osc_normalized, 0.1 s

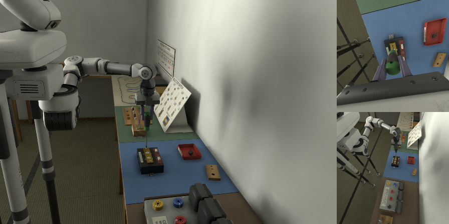R 578 217 230, 2 0 -100, 99 13 2, 31. Base. Camera 491 -907 709, 16 92 -37, 99 -14 7

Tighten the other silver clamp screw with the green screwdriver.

[-0.006, -0.003, 0.000, 0.007, -0.007, -0.326, 0.61, 0.000, 0.000, 0.000]
